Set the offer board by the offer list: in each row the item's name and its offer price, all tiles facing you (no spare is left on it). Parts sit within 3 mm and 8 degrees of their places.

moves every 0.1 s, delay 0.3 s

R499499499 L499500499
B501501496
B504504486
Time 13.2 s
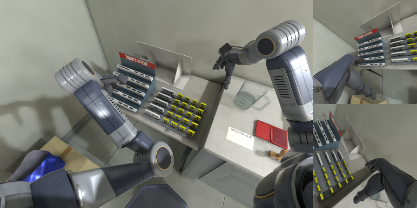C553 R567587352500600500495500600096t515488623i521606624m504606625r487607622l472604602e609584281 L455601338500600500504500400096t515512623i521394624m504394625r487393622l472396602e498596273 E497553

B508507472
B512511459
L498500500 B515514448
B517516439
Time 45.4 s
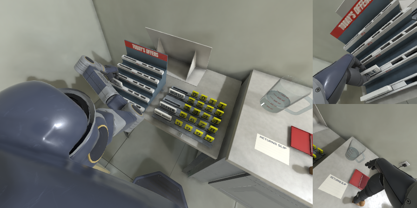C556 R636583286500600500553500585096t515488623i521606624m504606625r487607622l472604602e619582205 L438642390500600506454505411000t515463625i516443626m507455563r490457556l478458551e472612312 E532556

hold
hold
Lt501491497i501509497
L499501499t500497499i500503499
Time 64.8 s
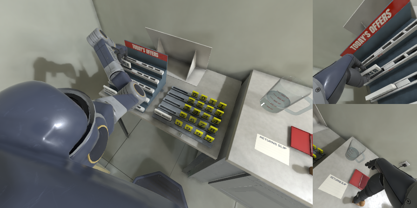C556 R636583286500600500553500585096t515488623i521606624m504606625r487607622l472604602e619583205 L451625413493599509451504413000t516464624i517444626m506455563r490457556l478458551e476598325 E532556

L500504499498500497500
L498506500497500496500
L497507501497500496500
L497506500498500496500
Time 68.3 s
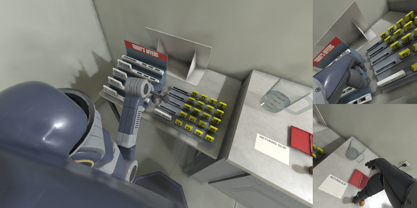C556 R636583286500600500553500585096t515488623i521606624m504606625r487607622l472604602e619582206 L504635345501600504452504412010t515471624i515435625m507457574r490460566l478461560e458627263 E532556

L502523495499500499500
L500518498
L500511499
L499505500
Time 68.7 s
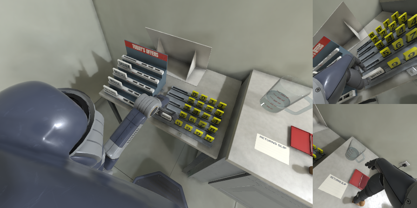C556 R636583287500600500553500585096t515488623i521606624m504606625r487607622l472604602e619582206 L509645336501600504452504412010t515471624i515435625m507457574r490460566l478461560e443625261 E532556

hold
hold
hold
hold
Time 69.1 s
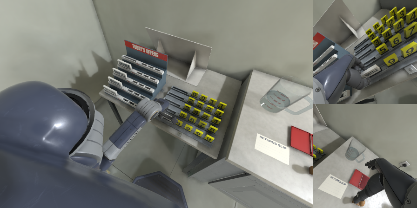C556 R636583286500600500553500585096t515488623i521606624m504606625r487607622l472604602e619582206 L509650336502600503452503412010t515471624i515435625m507457574r490460566l478461560e442625261 E532556

Lt500496500i500503500
L499500499t500495500
Lt500495500i500504500
Lt500495500i500504500
Lt499496500i500504500
Lt500495500i501504500
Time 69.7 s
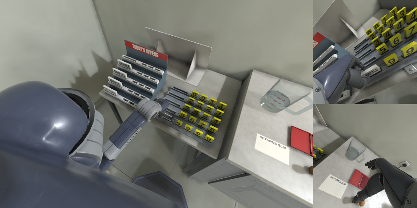C556 R636583286500600500553500585096t515488623i521606624m504606625r487607622l472604602e619582206 L509650336502600503452503412005t515467624i516438625m507457574r490460566l478461560e441625261 E532556

Lt500495500i501504500
Lt500498499i500502499
Lt501494497i501507497m500500499r500500499l501499498
Lt501490496i502511496m500500497r500500497
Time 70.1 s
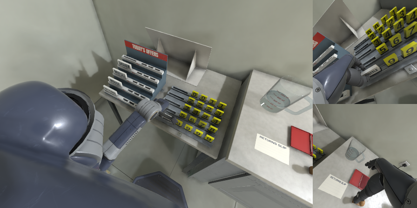C556 R636583286500600500553500585096t515488623i521606624m504606625r487607622l472604602e619582206 L509650336502600503452503412000t515463625i516441626m507457574r490460566l478461560e441625261 E532556

L499498500t501489496l501499497
L499490500m500500497r500500497
L499481500m500500497r500500497l500500498
L499472501m500500497r500500497l500500498
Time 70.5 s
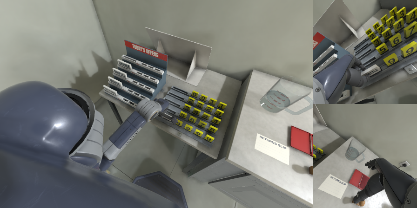C556 R636583286500600500553500585096t515488623i521606624m504606625r487607622l472604602e619582206 L509649336502600503452503412000t515463624i517442625m507457572r490460563l479460557e442625261 E532556

L497466504m500500497r500500497l500500498
L492463515500500501500
L487464527m500500497r500499497l500499498
L482473538500500501500
